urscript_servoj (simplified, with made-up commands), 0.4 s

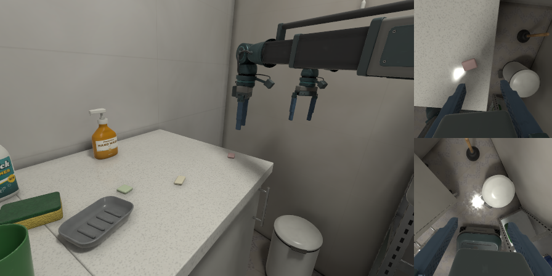R joints -14 179 163 0 -90 14, 770 14 991, 0 0 -100, 0 -100 0, 80. L joints 15 141 88 0 -90 40, 660 334 991, 0 0 -100, 82 -57 0, 55. Torso joints 741. Camera -25 605 1187, 92 -20 -33, -19 -98 6
right: servoj([-0.2504, 0.179, 0.163, 0.0003, -1.5704, 0.2501])
right: rq_move(0)
left: servoj([0.2631, 0.141, 0.088, 0.0028, -1.5669, 0.7059])
left: rq_move(80)
set_torso([0.741])

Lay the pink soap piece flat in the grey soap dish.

left: servoj([0.3389, 0.132, 0.080, 0.0056, -1.5712, 0.8639])
